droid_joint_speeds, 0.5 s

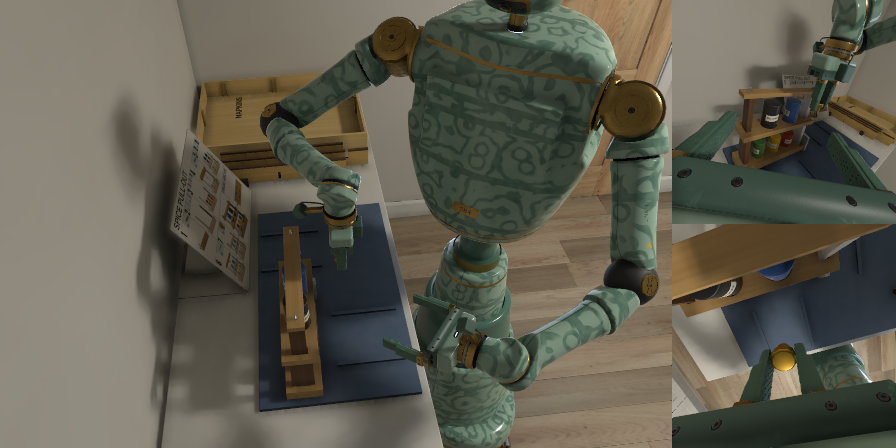R joints 50 44 -66 119 103 -120 -18, 356 -190 295, 0 0 -100, -82 -58 1, 26. L joints 32 24 -42 76 -78 71 -110, 455 19 330, 0 -99 -11, -100 0 -1, 110. Torso joints 532. Base. Camera 1071 305 1250, -58 -41 -70, -55 84 -3

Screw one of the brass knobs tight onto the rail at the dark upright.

[0.40, -0.52, 0.10, -0.78, 0.28, -0.28, -0.87, 0.85, 0.00, 0.00, 0.00, 0.01, 0.00, 0.00, 0.01, 0.00, -0.003, 0.000, 0.000, 0.000]
